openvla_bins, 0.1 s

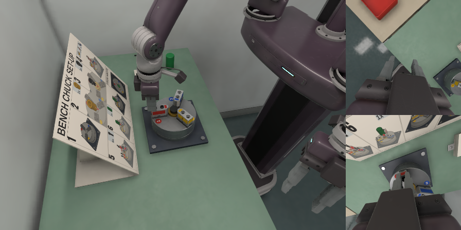R -69 -31 666, -4 64 77, -5 -77 64, 11. L 252 154 396, -26 80 55, -78 -51 37, 48. Base. Camera 624, 4 -63 -77

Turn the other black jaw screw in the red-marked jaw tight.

129 127 129 126 157 164 0 128 128 128 128 128 128 130 128 128 128
